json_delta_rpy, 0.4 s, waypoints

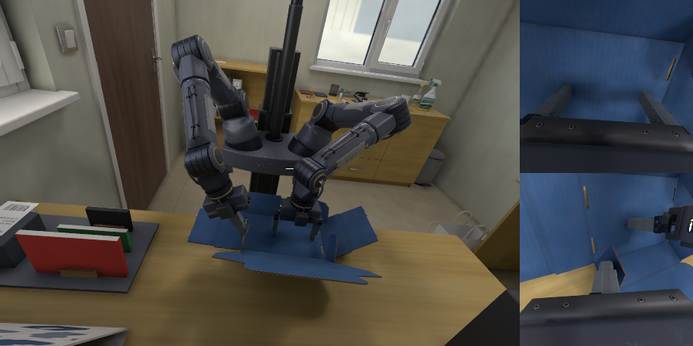R 566 -127 71, 3 47 -88, 6 88 47, 0. L 520 35 15, 0 0 -100, 3 100 0, 109. Base. Camera 1058 -146 560, -85 8 -53, 2 99 12

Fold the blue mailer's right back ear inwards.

{"right": {"position": {"x": 13.5, "y": 47.0, "z": -26.5}, "rotation": {"roll": -7.5, "pitch": 0.7, "yaw": -0.1}}, "left": {"position": {"x": 0.0, "y": 1.2, "z": -9.6}, "rotation": {"roll": 0.1, "pitch": 0.1, "yaw": 0.0}}}
